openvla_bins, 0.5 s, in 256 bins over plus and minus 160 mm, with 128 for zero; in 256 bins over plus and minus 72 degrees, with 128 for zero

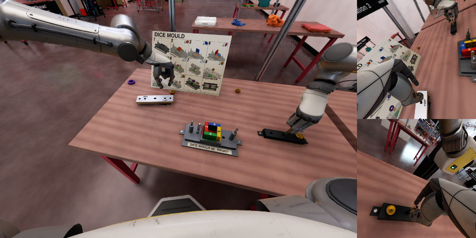R 462 35 480, 0 64 77, -57 63 -53, 11, tips 15 31 134, 16 69 136, 7 47 80, -11 43 71. L -59 -157 542, 0 64 76, -87 38 -32, 11, tips 15 -31 135, 16 -70 136, 7 -47 80, -11 -43 71. Base. Camera 466, 0 -64 -77

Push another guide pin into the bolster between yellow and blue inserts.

128 128 128 128 128 128 0 129 132 128 129 121 128 128 128 128 128 128 128 128 128 128 128 128 128 26 128 128 128 128 128 128 128 128 128 128 128 128 128 128 128
